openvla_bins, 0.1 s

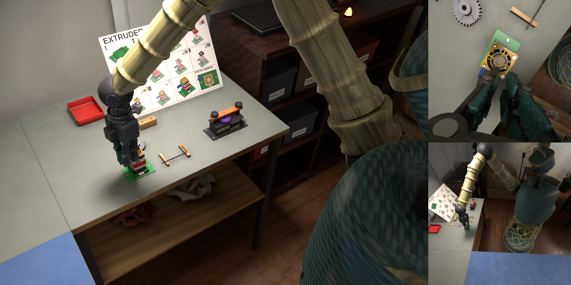R -250 39 1108, -3 72 69, 73 48 -47, 14. Base. Camera 895, 2 -73 -68

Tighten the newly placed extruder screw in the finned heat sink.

131 128 128 129 94 97 31 128 128 128
